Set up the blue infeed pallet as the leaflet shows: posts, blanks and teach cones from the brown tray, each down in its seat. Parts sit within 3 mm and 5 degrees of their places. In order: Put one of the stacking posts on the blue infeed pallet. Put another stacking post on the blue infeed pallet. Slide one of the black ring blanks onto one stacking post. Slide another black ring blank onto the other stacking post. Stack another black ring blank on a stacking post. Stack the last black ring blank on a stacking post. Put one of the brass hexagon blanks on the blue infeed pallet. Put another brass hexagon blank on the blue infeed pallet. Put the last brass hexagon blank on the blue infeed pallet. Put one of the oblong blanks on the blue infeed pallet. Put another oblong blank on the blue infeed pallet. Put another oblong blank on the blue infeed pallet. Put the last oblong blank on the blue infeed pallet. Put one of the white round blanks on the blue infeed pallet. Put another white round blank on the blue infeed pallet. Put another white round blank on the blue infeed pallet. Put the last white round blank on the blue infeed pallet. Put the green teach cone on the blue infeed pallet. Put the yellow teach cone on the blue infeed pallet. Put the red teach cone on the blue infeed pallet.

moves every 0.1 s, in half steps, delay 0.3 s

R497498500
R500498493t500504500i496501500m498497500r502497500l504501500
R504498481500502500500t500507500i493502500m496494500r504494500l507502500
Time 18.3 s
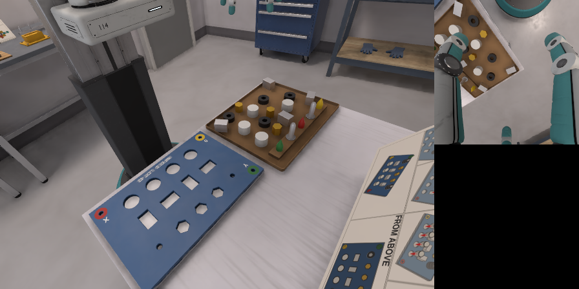C546 R520547445500600500567500574158t500410647i585472647m553573647r447573647l415472647e434429446

R509498462500506500500t500510500i491503500m494492500r506492500l509503500
R516498442500508500500t500510500i490503500m494491500r506491500l510503500
R524498425500510500500t500509500i490503500m494491500r506491500l510503500
R530498413498512499500t500506500i490504500m494491500r506491500l510504500
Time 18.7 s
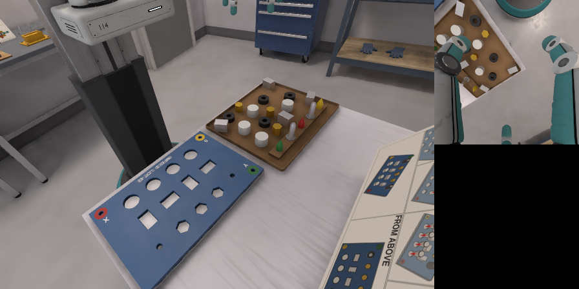C546 R521547442500600500568500574153t500415647i580474647m550568647r450568647l420474647e434429445

R532498407498512499500t500505500i490504500m493491500r507491500l510504500
R532498404500512500500t500505500i490504500m493491500r507491500l510504500
R530500403500512500500t500507500i490503500m493491500r507491500l510503500
R531504406498512499500t500508500i489503500m493491500r506491500l511503500
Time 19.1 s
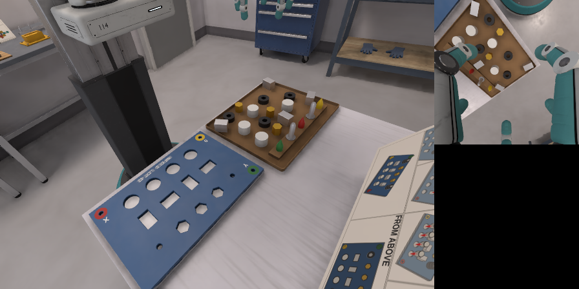C546 R527547424500600500574500568128t500426647i568478647m542558647r458558647l432478647e439431440

R531512408498512499500t500508500i489503500m493491500r507491500l511503500
R529524412498512499500t500508500i489503500m493491500r507491500l511503500
R527542418498510499500t500509500i489504500m493491500r507491500l511504500
R524558425498510499500t500509500i489504500m493490500r507490500l511504500
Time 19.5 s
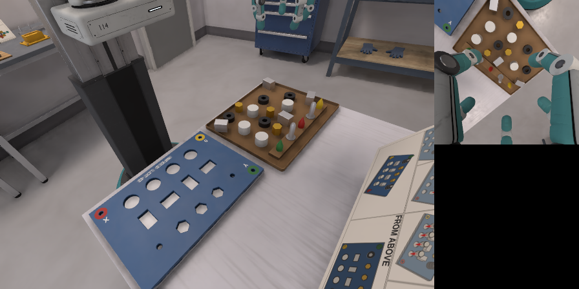C546 R534547406499600501579500561108t500433647i558481647m535548647r465548647l442481647e448437432

R520570437500508497500t500509500i489504500m493490500r507490500l511504500
R516580449500506497500t500510500i488504500m493490500r507490500l512504500
R510588460498506499500t500510500i488504500m493490500r507490500l512504500
R507592470t500511500i488504500m493490500r507490500l512504500
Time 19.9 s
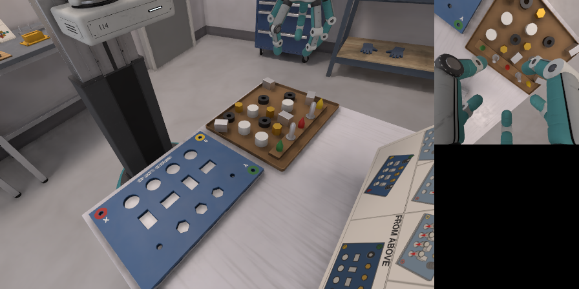C546 R541559385499600501584500554080t500445647i544486647m526536647r474537647l456486647e457447422

R506594479498502499500t500511499i489504499r507491499l511504499
R504596485498502499500t500511499i494502499m496495499r504495499l506502499
R500588490t500511500i495501500m497496500r503496500l505501500
R498574496t500512500m498497500r501498500
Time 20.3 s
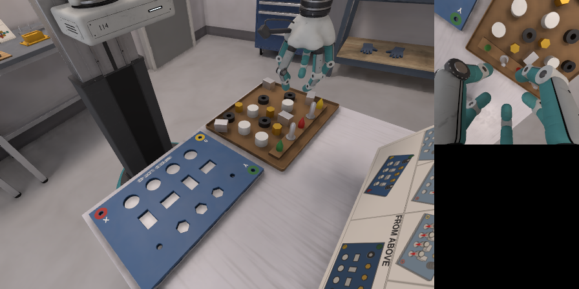C546 R544579377499600501586500551054t500457647i530490647m518525647r482525647l470490647e466459415

R497556498t500502499i495502498m497495498r503496498l505502498
R498542499t500509495i484505492m490486492r510487492l516505492
R498524499t500502500i500501500m500501500r500501500l500501500
R497508500t500502500i499500500m499499500r500499500l501500500
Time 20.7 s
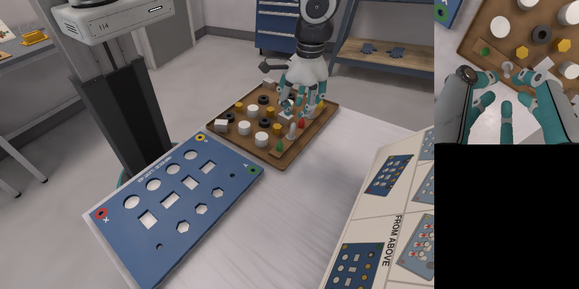C546 R545598375499600500586501551037t500471647i524492647m515521647r485521647l476492647e472471411

Rt500506498i494502497m496495497r504494497l506502497
Rt500498501i505498502m503504502r497504502l495498502
Ri504499502m503503502r498503502l496499502
Rt500501500i499500500m500499500r500499500l501500500
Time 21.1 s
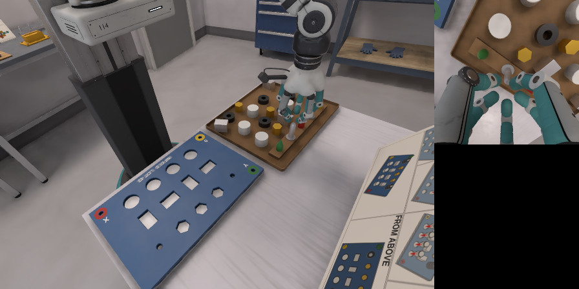C546 R545603375500600500586500551028t500474645i519494645m512516645r488517645l481494645e474475410

Rt500501502i504499502m503504502r497504502l496499502
R496496499t500501501
Rm503505502
R496496499
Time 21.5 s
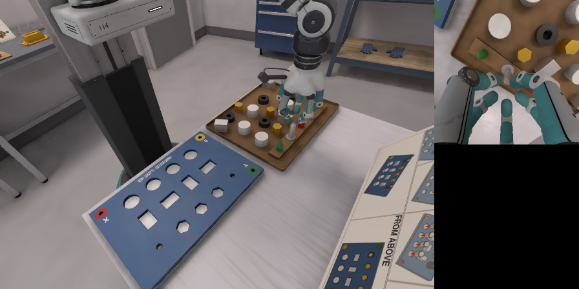C546 R545603375500600500586500551026t500475645i519494645m512516645r488516645l481494645e474475410

hold
hold
R499506502
R499518504
R499528504
